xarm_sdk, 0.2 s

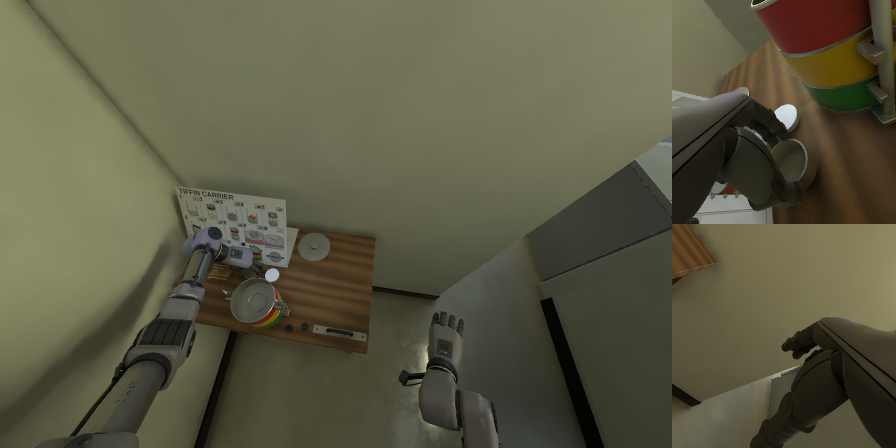R 362 -267 156, 25 -40 -88, 96 2 27, 96, tips 15 -12 123, 26 105 124, 5 106 125, -16 106 122, -40 102 103. L 471 416 37, 0 0 -100, -22 98 0, 48, tips 15 -15 124, 23 -78 126, 5 -78 126, -11 -40 61, -27 -38 56. Base. Head 12 58. Camera 228 14 886, 53 11 -84, 21 -98 0
right.set_servo_cartesian([361.8, -267.0, 155.7, 162.9, 23.1, 84.1])
right.set_gripper_position(850)
right.move_thumb(15.0, -12.1, 123.1)
right.move_index(25.9, 105.4, 124.4)
right.move_middle(5.0, 106.3, 125.3)
right.move_ring(-16.1, 106.2, 121.7)
right.move_little(-39.7, 102.0, 103.2)
left.set_servo_cartesian([470.9, 416.3, 37.0, 179.8, 0.1, -167.3])
left.set_gripper_position(425)
left.move_thumb(14.6, -15.1, 124.3)
left.move_index(23.3, -77.8, 125.6)
left.move_middle(5.0, -78.3, 125.6)
left.move_ring(-11.4, -40.4, 60.8)
left.move_little(-27.2, -38.0, 55.6)
base.move(0.0, 0.0, 0.0)
head.move(11.8, 57.5)

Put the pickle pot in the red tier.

right.set_servo_cartesian([361.8, -266.9, 155.7, 162.9, 23.1, 84.1])
right.move_thumb(15.0, -12.0, 123.1)
left.set_servo_cartesian([470.0, 416.1, 67.0, 179.9, 0.1, -167.3])
left.set_gripper_position(293)
left.move_thumb(16.1, -34.9, 121.2)
left.move_index(22.4, -67.5, 124.4)
left.move_middle(5.0, -67.9, 123.4)
left.move_ring(-11.4, -40.4, 58.7)
left.move_little(-27.2, -38.0, 54.8)
base.move(0.0, -0.1, 0.0)
